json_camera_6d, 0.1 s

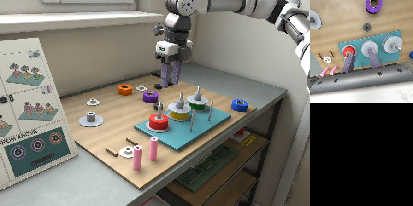R 45 -64 789, -10 89 44, 66 -27 70, 40. Base. Camera 404, 7 -91 -41
{"arm": {"position": [0.045, -0.064, 0.789], "rotation": [-0.747, -0.362, 0.558, 0.657, -0.271, 0.703], "gripper": 0.040}, "base": [0.000, 0.000, 0.000]}

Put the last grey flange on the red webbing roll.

{"arm": {"position": [-0.004, -0.069, 0.777], "rotation": [-0.747, -0.357, 0.560, 0.657, -0.271, 0.703], "gripper": 0.040}, "base": [0.000, 0.000, 0.000]}
